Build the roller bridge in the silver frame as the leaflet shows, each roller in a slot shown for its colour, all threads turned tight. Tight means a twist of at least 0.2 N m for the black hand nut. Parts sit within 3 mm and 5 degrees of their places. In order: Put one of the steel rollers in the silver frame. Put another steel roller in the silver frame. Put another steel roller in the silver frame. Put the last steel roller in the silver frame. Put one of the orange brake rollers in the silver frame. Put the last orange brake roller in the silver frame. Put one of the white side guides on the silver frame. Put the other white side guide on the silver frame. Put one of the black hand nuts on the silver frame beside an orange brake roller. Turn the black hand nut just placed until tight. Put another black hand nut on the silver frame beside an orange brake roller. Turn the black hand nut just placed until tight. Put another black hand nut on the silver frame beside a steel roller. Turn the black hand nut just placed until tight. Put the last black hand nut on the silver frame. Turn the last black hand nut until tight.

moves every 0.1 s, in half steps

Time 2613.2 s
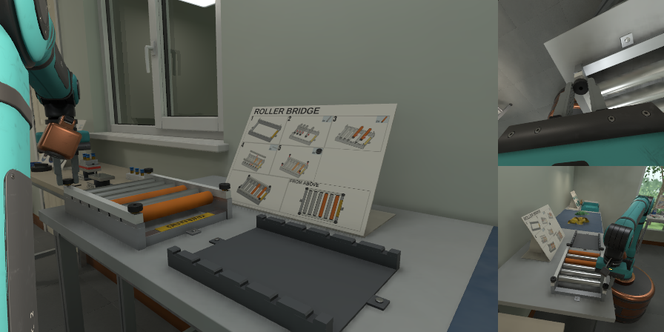C510 R384545450500600500579500561024

hold
hold
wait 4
R501496498500500500510
R501496498499500502508
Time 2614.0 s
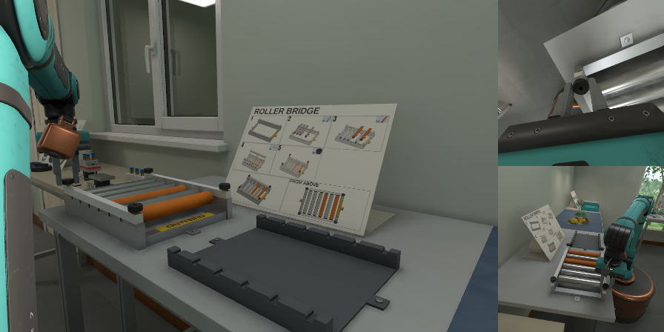C510 R384545450501600500580499561035

hold
hold
hold
R501498498502472501500
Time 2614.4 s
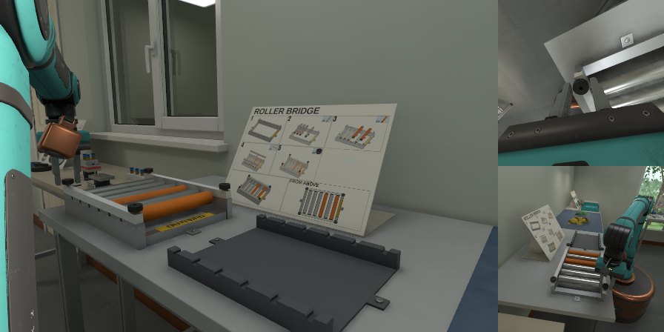C510 R384545450500600500579500561032

R501498498502432501500
R501498498502394501500
R501496498500374500500
R501496498500368500500
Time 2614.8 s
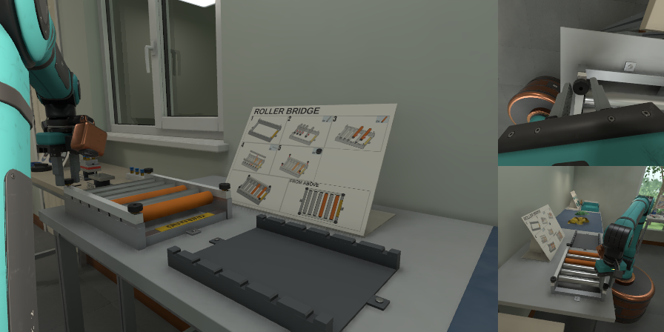C510 R383545451499600500530500595032

R501496498502366501500
R501498498502366501500
R501498498502366499500
R501498498502366499500
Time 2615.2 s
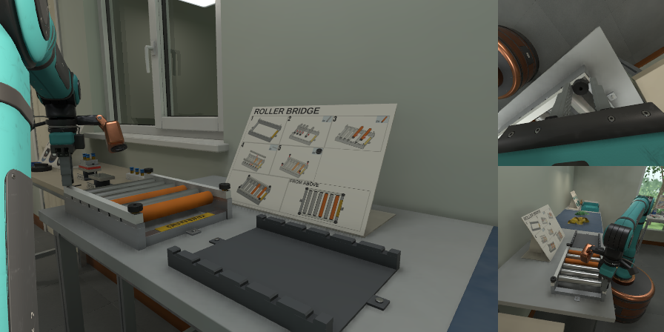C510 R383545451500600500452500588032

R501496498502366499500
R501496496502366501500
R501496496502366501500
R501498496500366500500
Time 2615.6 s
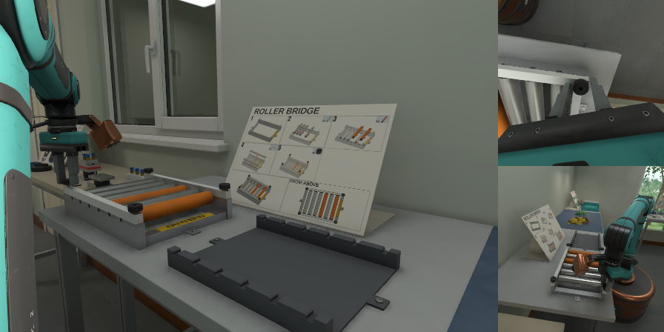C510 R383545451500600500403500526032

R501496498500366500500
R501496498500366500500
R501496498502366501500
R503496497502366501500
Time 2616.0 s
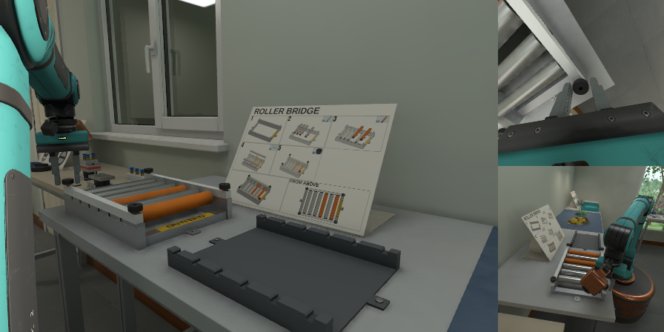C510 R383545451500600500414500448032

R503496497500366500500
R501498498500366500500
R501498498500366500500
R501498498499366502500
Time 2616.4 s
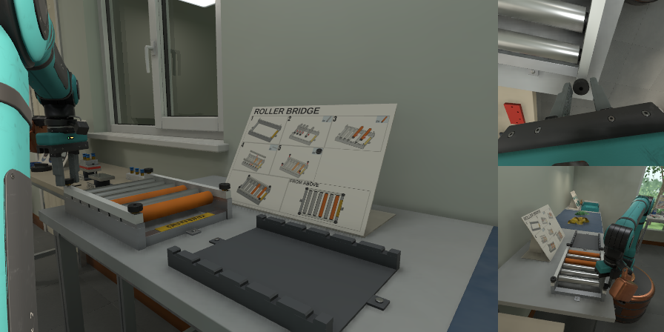C510 R383545451500600501478501402032

R501496498500366500500
R501496498500366500500
R501496498500366500500
R501496498500366500500
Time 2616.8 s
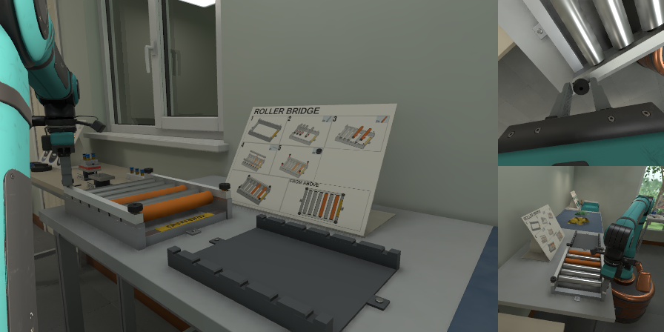C510 R383545451500600501555501417032

R502498499500366500500
R501498498500366500500
R501498498500366500500
R501496498501372498500
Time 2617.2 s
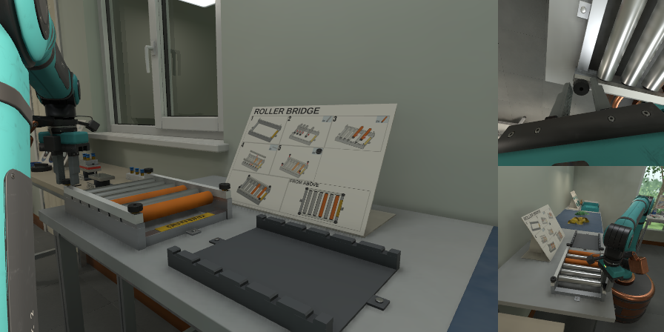C510 R383545451499600500598501482032

R501496498501406498500
R501496496501450498467
hold
hold
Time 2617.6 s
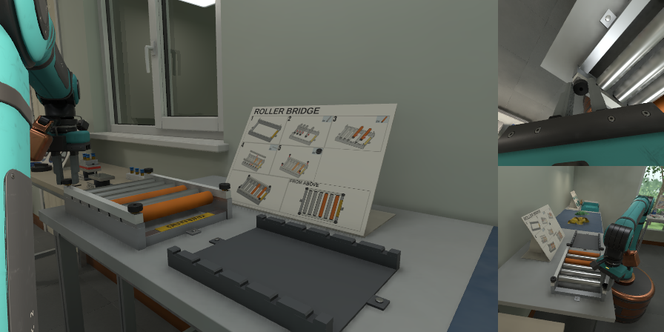C510 R383545451500600501599500514024

hold
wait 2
R501498496500544500500
R501498496500590500500
R501498496500626500500
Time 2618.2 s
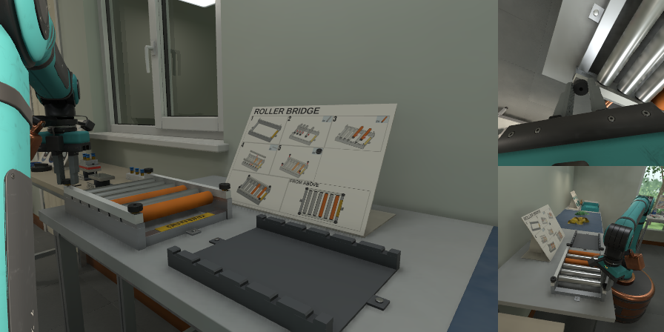C510 R383545451500600501599500483024

R501498496499634502500
R501498496499636502500
R501498498499636502500
R501498498499636502500
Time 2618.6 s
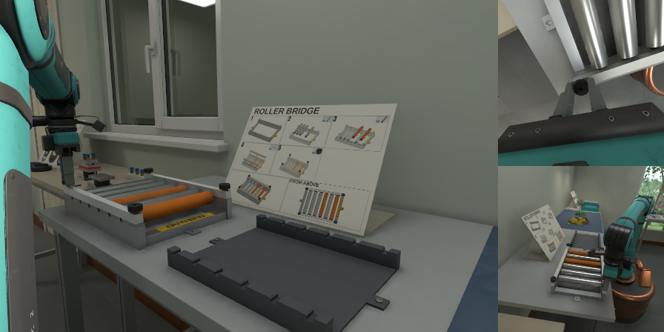C510 R384545451500600500556500417024

R499498498499634502500
R499498498499634502500
R499498498499634502500
R499498498499634502500
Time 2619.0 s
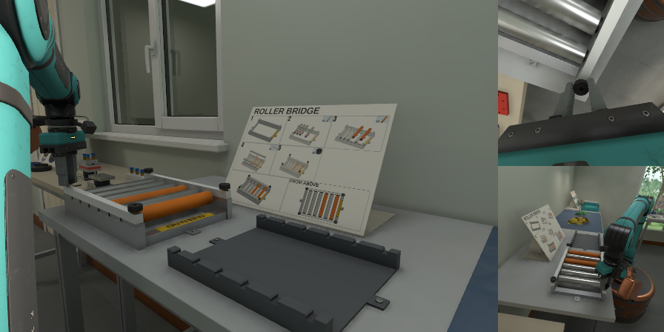C510 R384545450500600500479500402024

R501498498499634502500
R500498500500634500500
R500498500500636500500
R500498500502636501500
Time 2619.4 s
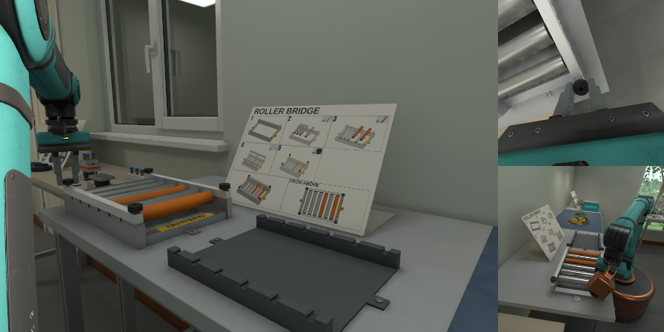C510 R384545450500600499415500448024

R500498500502636501500
R500498500502634501500
R500498500500634500500
R500498500500634500500
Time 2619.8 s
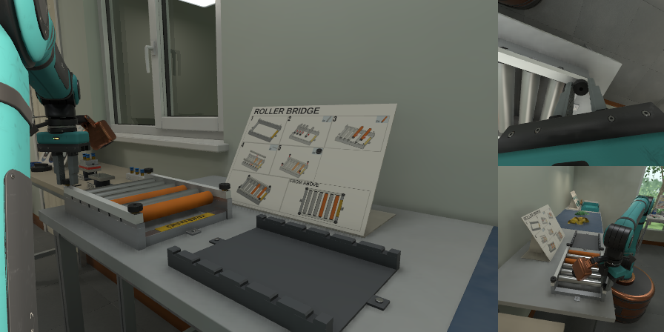C510 R383545450500600500403500525024

R500498500500634500500
R500498500500634500500
R502498501500634500500
R502498501500634500500
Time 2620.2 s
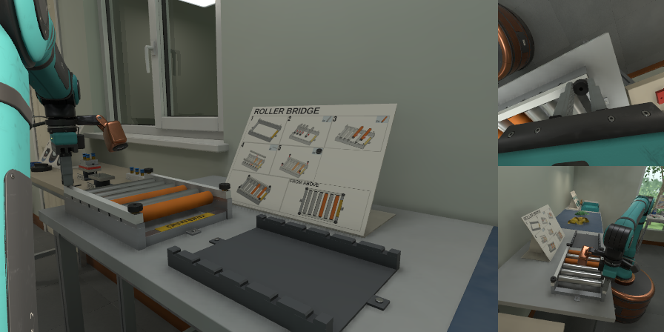C510 R383545450499600500451500587024

R502498499500634500500
R502498499500634500500
R502498499500636500500
R502498499500636500500
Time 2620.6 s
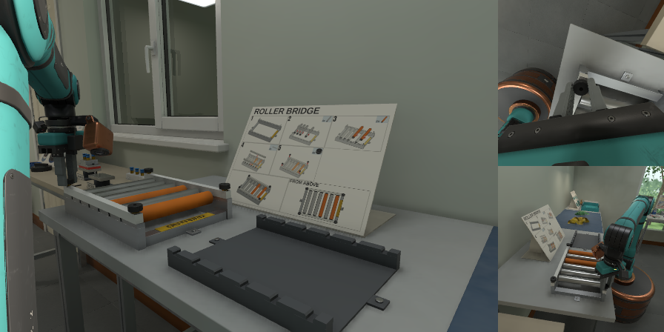C510 R383545451500600501529499596024

R502498499498634499500
R502498499498614501500
R502498499499572502500
hold
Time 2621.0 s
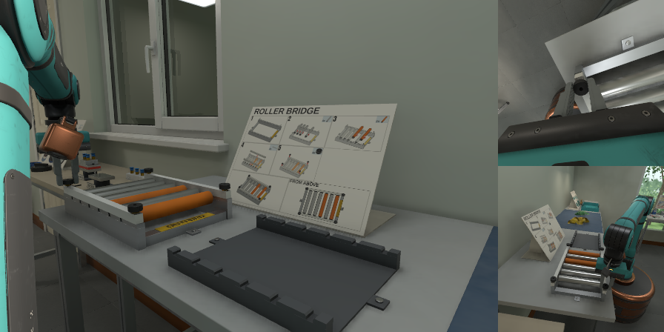C510 R383545451500600500578500562024

R501498498500508500500
hold
hold
hold
R503498497500500500510
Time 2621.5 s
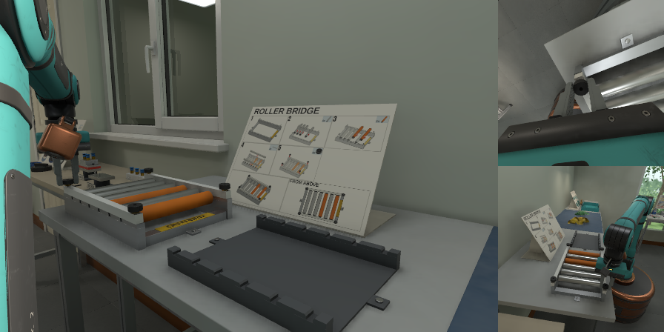C510 R383545451500600500579500561024

R503498497500500500508
hold
R501496498
R501496498500480500500
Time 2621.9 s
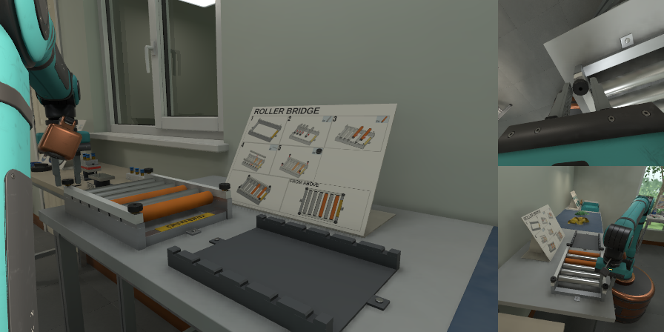C510 R384546451500600500579500561032

R501496498500438500500
R501496498500396500500
R501496498500372500500
R501498498502366501500
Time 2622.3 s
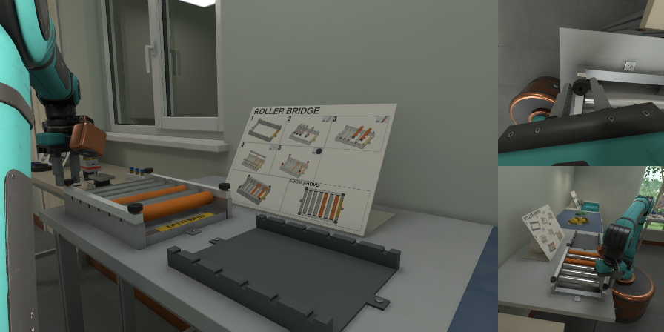C510 R383545451500600500532500595032

R501498496502366501500
R501498496502366501500
R501496496502366499500
R501496498502366499500
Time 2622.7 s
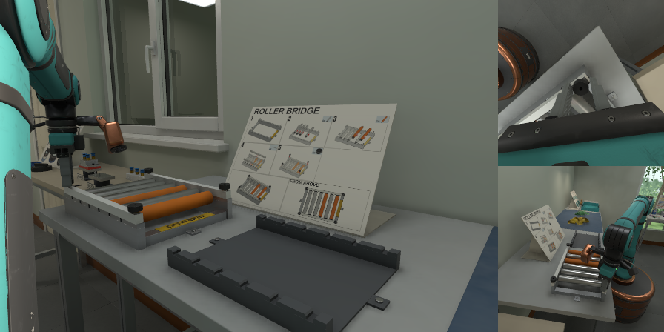C510 R383546451500600500454500589032

R501496498502366501500
R501496498500366500500
R501498498500366500500
R501498496502366501500
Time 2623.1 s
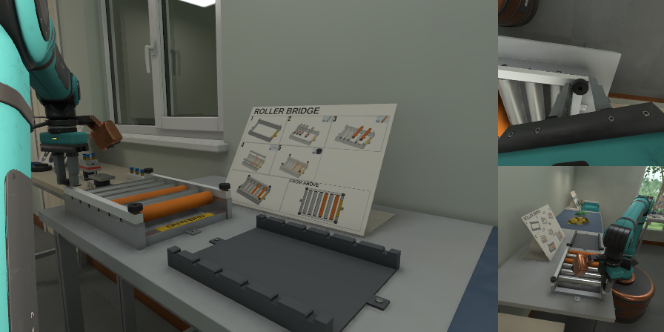C510 R383546451500600500404500528032

R501496496502366501500
R503496497502366501500
R501496498502366501500
R501498498500366500500
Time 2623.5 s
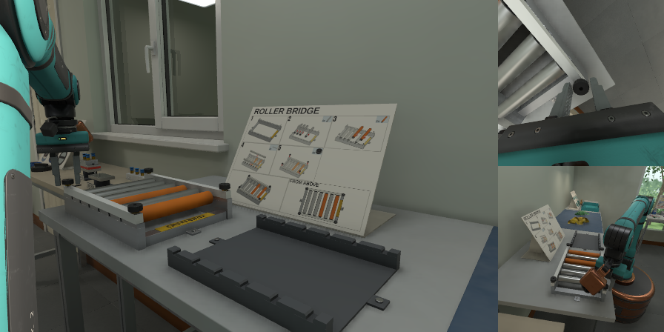C510 R383546451500600500413500450032

R501496498500366500500
R501496498500366500500
R501496498500366500500
R501498496500366500500
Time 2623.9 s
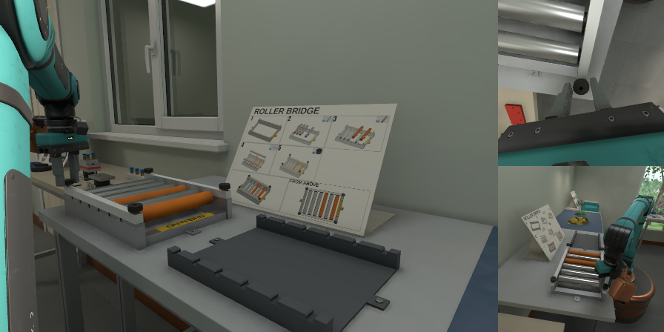C510 R383546451500600500476500403032

R503498497500366500500
R502498499500366500500
R501496498500366500500
R501496498500366500500
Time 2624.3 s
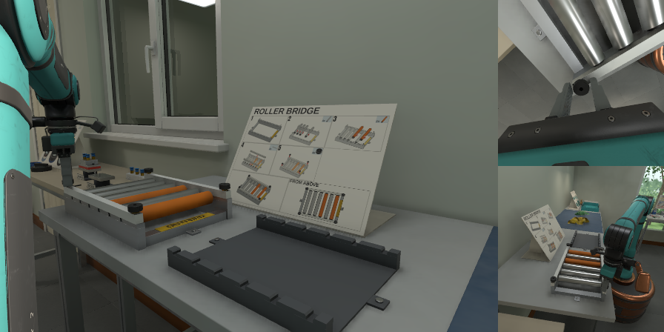C510 R383546451500600501554501416032

R501496498500366500500
R501496498500366500500
R501498498500366500500
R501498498500370500500
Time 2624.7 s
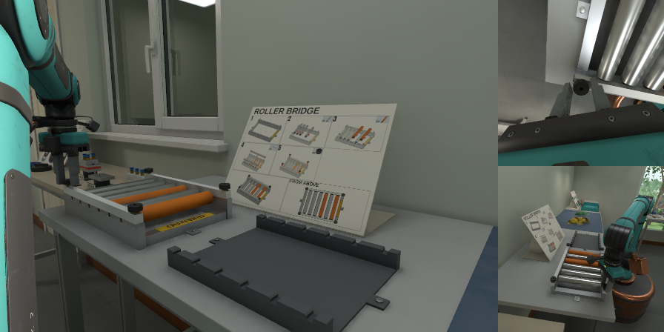C510 R383546451499600501598501480032

R501498498500402500500
R501496498501446498467
hold
hold
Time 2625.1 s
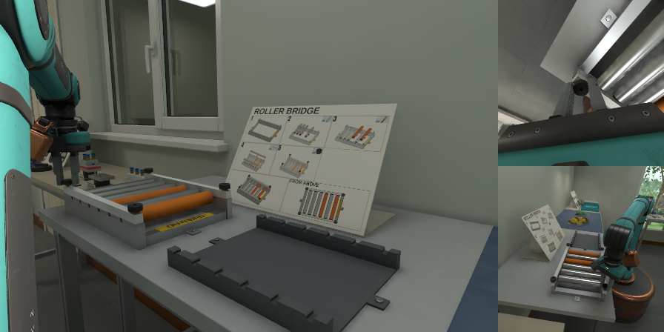C510 R383546451500600500599500514024

R501496496500500500500
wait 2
R501496496500546500500
R501496496500590500500
R501496496500626500500
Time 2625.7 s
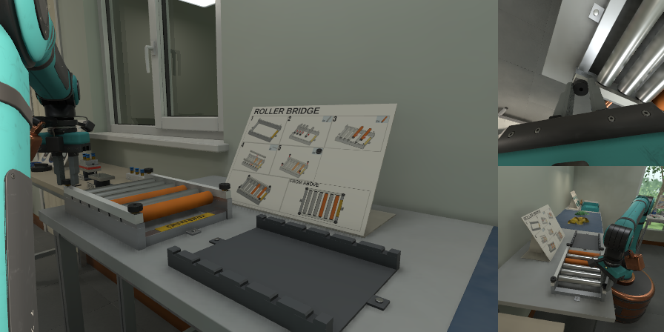C510 R383546451500600501599500483024

R501496496499632502500
R501496496499634502500
R501496498499634502500
R501496498499636502500
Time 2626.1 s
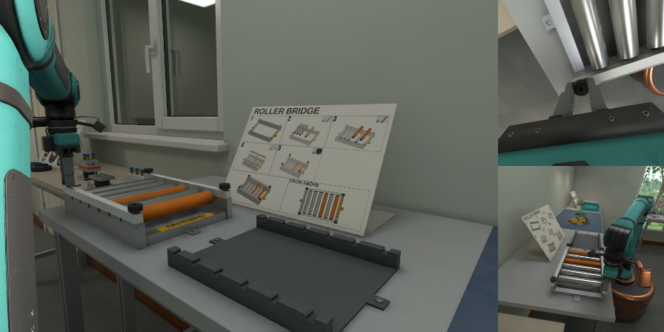C510 R384546451500600500556500417024

R499496498499636502500
R499496498499634502500
R499496498499634502500
R499496498499634502500
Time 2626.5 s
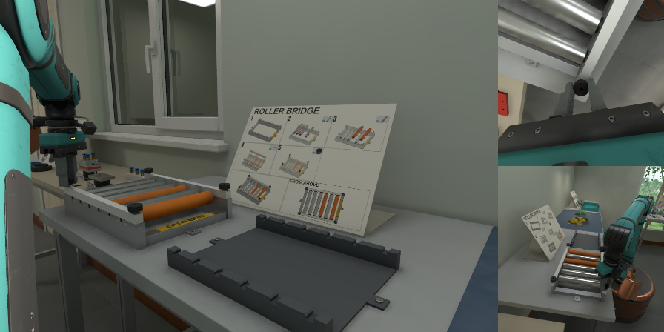C510 R384546450500600500479500402024

R499496498499634502500
R500496500500634500500
R500496500500634500500
R500496500502634501500
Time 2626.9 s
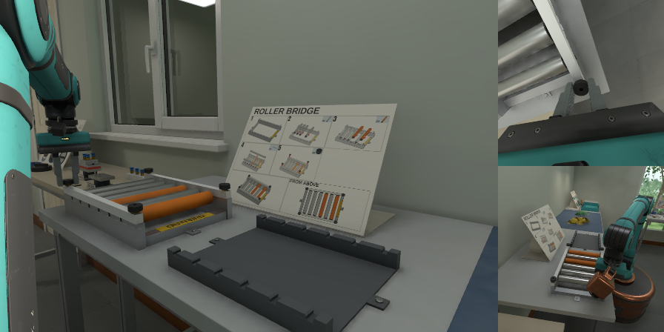C510 R384546450500600499415500447024

R500498500502634501500
R500498500502634501500
R500498500502634501500
R500498500502634501500
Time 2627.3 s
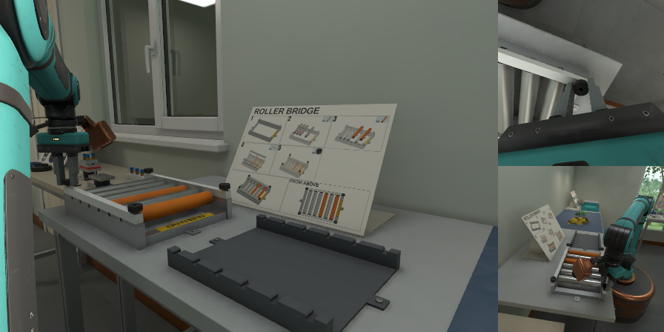C510 R383546450500600500403500525024

R500498500500634500500
R500498500500634500500
R502498501500636500500
R502498501500636500500
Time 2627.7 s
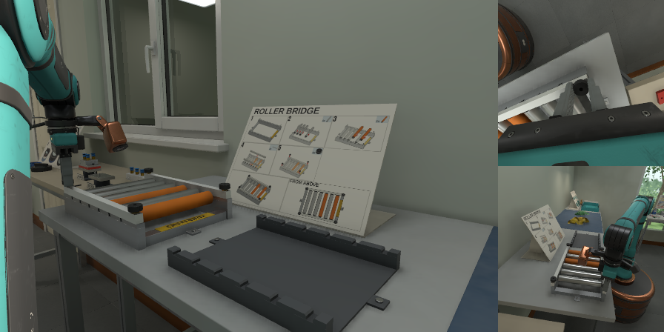C510 R383546450500600500451500587024

R502498499500634500500
R502498499500634500500
R502498499500634500500
R502498499500634500500
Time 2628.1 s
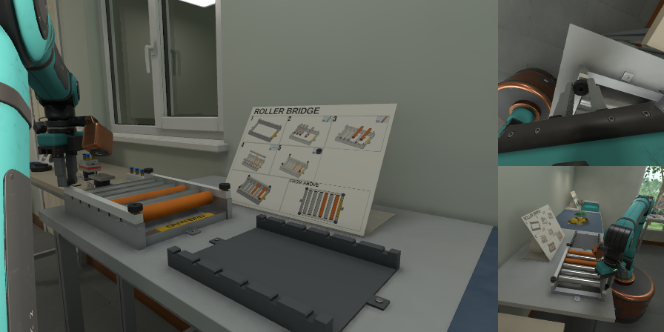C510 R383546451500600501529499596024

R502498499499634502500
R502498499499614502500
R502498499499572502500
hold
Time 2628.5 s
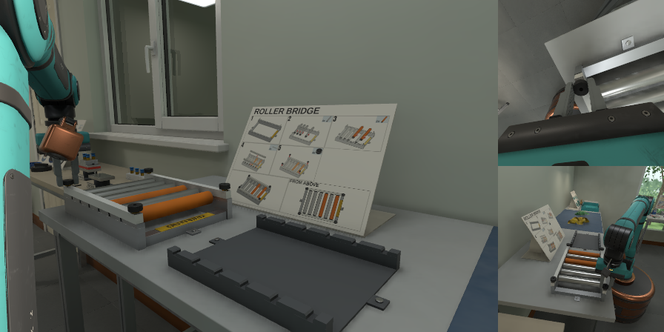C510 R383546451500600501579500562024

hold
hold
hold
R501498496500500500510
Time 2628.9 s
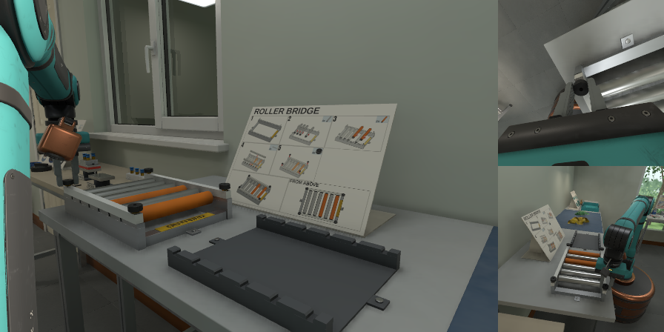C510 R383546451500600501579500561025

R501498496500500500508
hold
R501496498
R501496498500478500500
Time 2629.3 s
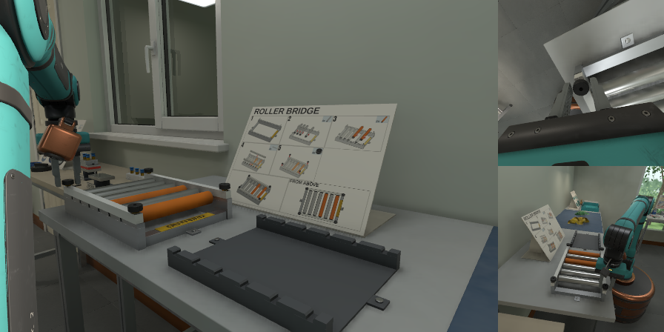C510 R383546451500600500579500561032

R501496498500438500500
R501496498500396500500
R502496499500374500500
R502498499500366500500
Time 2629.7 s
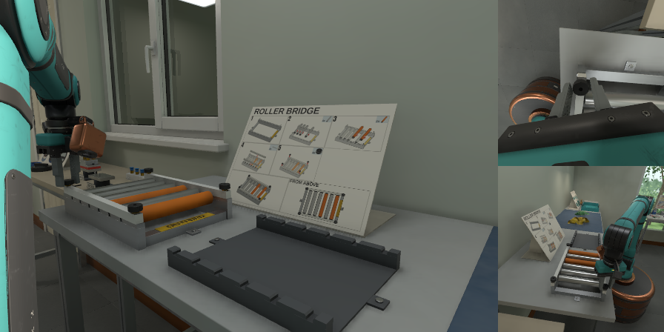C510 R383546451500600500532500595032

R501498496502366501500
R501498496502366501500
R501496496502366501500
R501496498502366499500
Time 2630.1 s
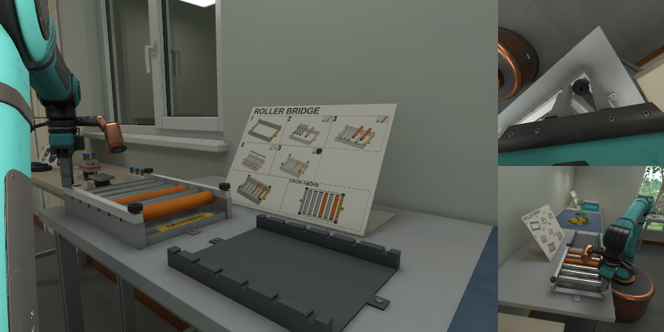C510 R383546451499600500454500589032

R501496498502366499500
R501496498502366501500
R501496496500366500500
R501498498500366500500
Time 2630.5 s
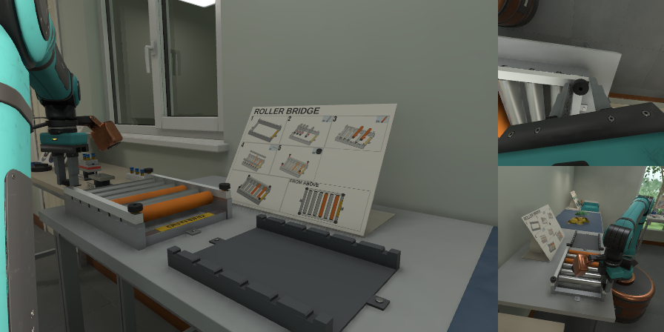C510 R383546451500600500404500528032

R501498498502366501500
R501496498502366501500
R503496497502366501500
R501496496502366501500
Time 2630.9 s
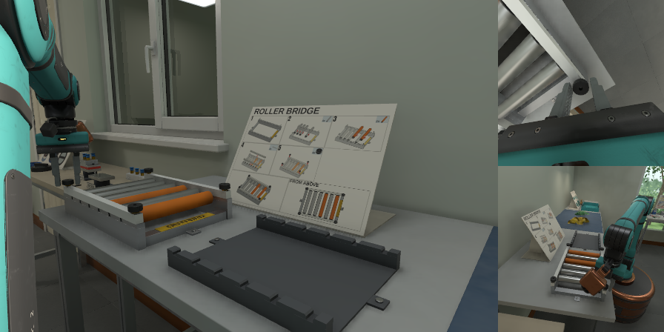C510 R383546451500600500413500450032

R501498498500366500500
R501496498500366500500
R501496498500366500500
R502496499500366500500
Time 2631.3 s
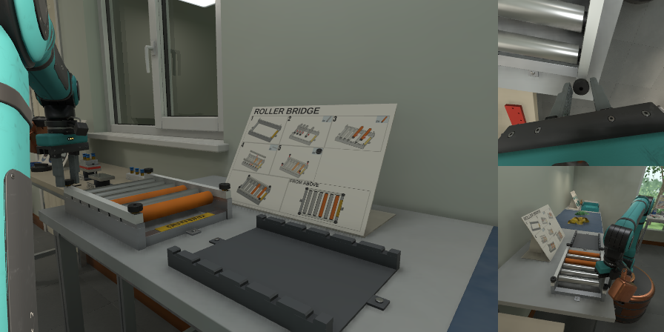C510 R383546451500600500476500403032

R503496497500366500500
R501498498500366500500
R501498498500366500500
R501498498500366500500
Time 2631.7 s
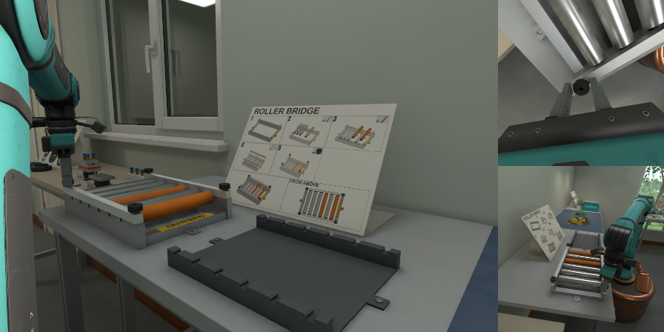C510 R383546451500600501554501416032

R501498498500366500500
R501496496500366500500
R501496498500366500500
R501496498501368498500
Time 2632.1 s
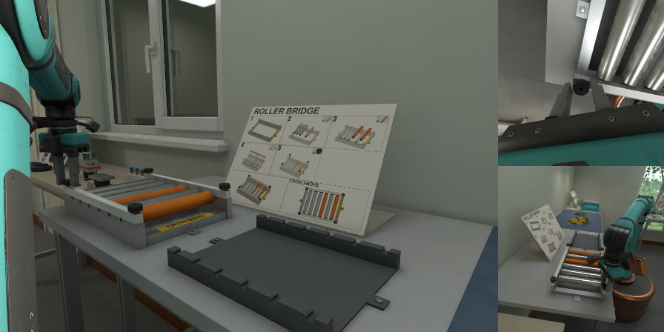C510 R383546451499600501598501480032

R501498498501402498500
R501498498501446498467
hold
hold
